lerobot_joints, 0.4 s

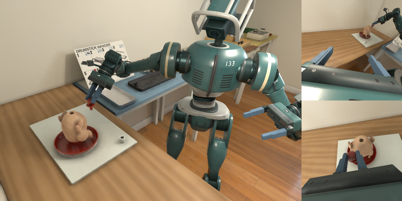R joints -32 60 59 133 -121 86 33, 367 -493 240, 66 -25 -71, -35 -94 -1, 26. L joints 11 39 14 134 -82 78 -25, 370 164 274, 35 -88 -33, -93 -37 -1, 110. Torso joints 435. Base. Camera 998 -54 693, -82 -22 -52, -28 96 4
{"right_j1.pos": -32.3, "right_j2.pos": 60.2, "right_j3.pos": 59.0, "right_j4.pos": 132.8, "right_j5.pos": -121.5, "right_j6.pos": 86.1, "right_j7.pos": 32.9, "right_grip.pos": 23, "left_j1.pos": 10.8, "left_j2.pos": 38.7, "left_j3.pos": 13.6, "left_j4.pos": 134.2, "left_j5.pos": -81.9, "left_j6.pos": 77.8, "left_j7.pos": -25.4, "left_grip.pos": 100, "t1.pos": 434.6, "forward.pos": 0.0, "left.pos": 0.0, "turn_left.pos": 0.0}

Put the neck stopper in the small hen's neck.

{"right_j1.pos": -30.8, "right_j2.pos": 63.0, "right_j3.pos": 59.9, "right_j4.pos": 126.2, "right_j5.pos": -120.3, "right_j6.pos": 86.0, "right_j7.pos": 30.0, "right_grip.pos": 0, "left_j1.pos": 10.7, "left_j2.pos": 38.7, "left_j3.pos": 13.6, "left_j4.pos": 134.2, "left_j5.pos": -81.9, "left_j6.pos": 77.8, "left_j7.pos": -25.4, "left_grip.pos": 100, "t1.pos": 434.5, "forward.pos": -0.1, "left.pos": -0.1, "turn_left.pos": 0.0}
